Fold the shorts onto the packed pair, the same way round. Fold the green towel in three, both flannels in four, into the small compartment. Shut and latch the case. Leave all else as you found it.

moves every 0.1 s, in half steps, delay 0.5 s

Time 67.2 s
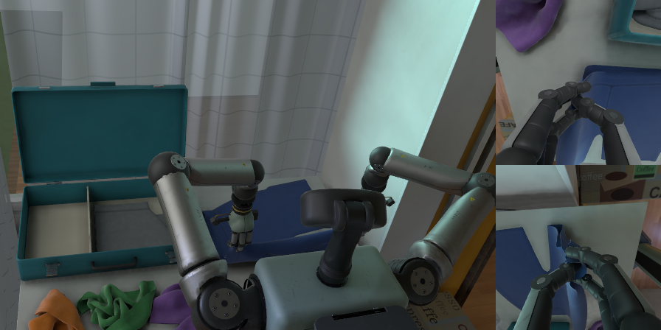C536 R626783567499600504528504404000t500496644i523491640m500513648r477492641e682698519 L527795547500600500472500596000t500498640i523509640m500484649r477508641e476694500

R491488525502500500500 L495490510
R494490519 L495494506
L496496502t500483489
R498496500
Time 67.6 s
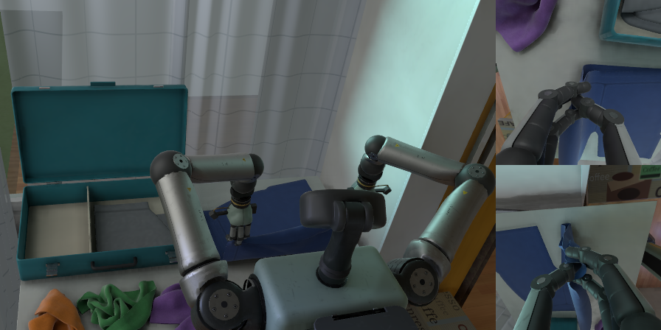C536 R623778577499600505527505404000t500496644i523491640m500513648r477492641e676694522 L526792551500600500472500596000t500498640i523509640m500484649r477508640e477693500

hold
hold
hold
hold
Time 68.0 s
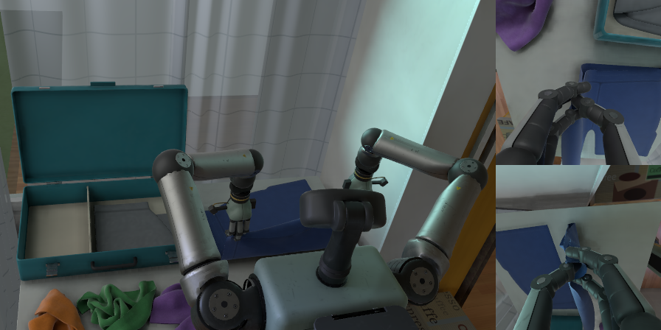C536 R621776583499600506527506404000t500496644i523491640m500513648r477492641e671692525 L525790554500600500472500596000t500498640i523509640m500484649r477509640e478692500

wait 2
L498498498 B501500500
B508500500
B519500500
B530500500
B539500500
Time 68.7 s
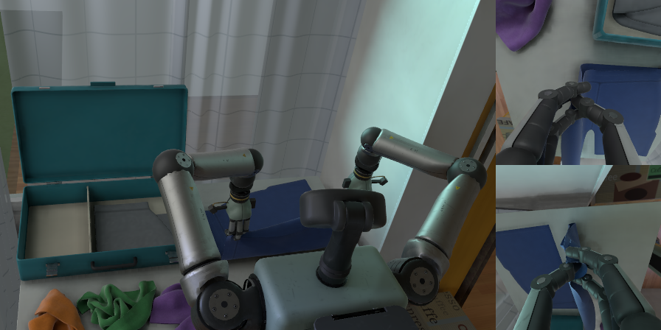C536 R621776584499600506527506404000t500496644i523491640m500513648r477492641e671692525 L525790554500600500472500596000t500498641i523509640m500484649r477509640e478692500

B545501500
B547501500
B546500500
B542500500
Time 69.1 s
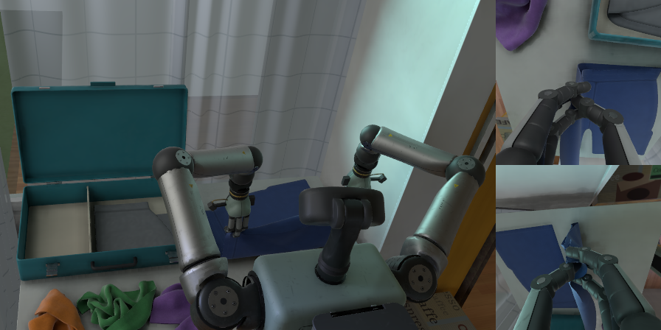C536 R621775586499600507527507404000t500496644i523491640m500513648r477492641e670692529 L524790557500600500472500596000t500498641i523509640m500484649r477509640e478692504

B535500500
B526500500
B515500500
R500496496 B499500500
